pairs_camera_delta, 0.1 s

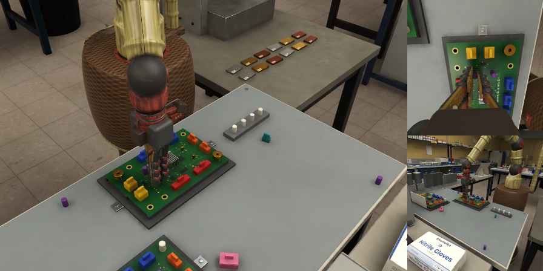R -114 94 933, -1 76 65, -71 -46 53, 10. Base. Camera 1610, 1 -76 -65

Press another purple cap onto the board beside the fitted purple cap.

position x=+0 y=+4 z=+5 rotation rx=-0.1 ry=+0.0 rz=+0.0 grip=-10 | base forward=+0 left=+0 turn_left=+0.0
